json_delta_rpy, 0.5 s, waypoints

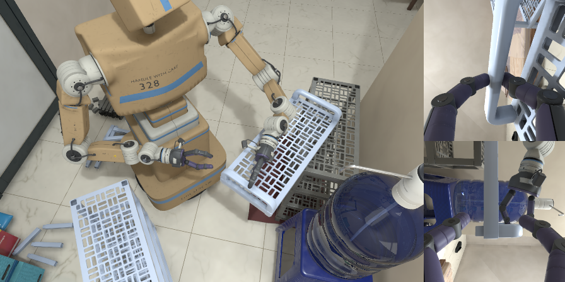R 420 -3 665, 67 74 0, 0 0 100, 60, tips 0 -38 146, 0 38 146. L 599 47 723, 49 -84 -24, -21 15 -97, 8, tips 0 13 145, 0 -12 145. Camera 872 -267 1588, -47 29 -83, 54 84 -1

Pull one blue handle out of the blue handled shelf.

{"right": {"position": {"x": 0.0, "y": 0.5, "z": -0.1}, "grip": 0.48, "thumb": {"thumb_x": 0.0, "thumb_y": -0.4, "thumb_z": 0.6}, "index": {"index_x": 0.0, "index_y": 0.3, "index_z": 0.0}}, "left": {"position": {"x": 1.1, "y": 1.5, "z": 0.4}, "rotation": {"roll": 0.3, "pitch": 0.4, "yaw": 0.2}, "grip": 0.00, "thumb": {"thumb_x": 0.0, "thumb_y": -23.0, "thumb_z": -13.0}, "index": {"index_x": 0.0, "index_y": 29.5, "index_z": -16.4}}}
